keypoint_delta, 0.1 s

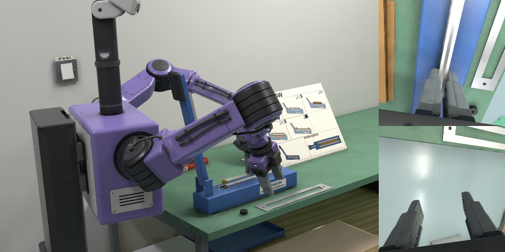R 218 597 1597, 30 91 29, 55 -41 72, 56. L 180 643 1848, -2 100 -2, 57 0 -82, 11. Base. Camera 736, -1 25 97, 100 5 0

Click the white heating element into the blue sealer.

R500500500 L500505499493500509505499492 B500500500
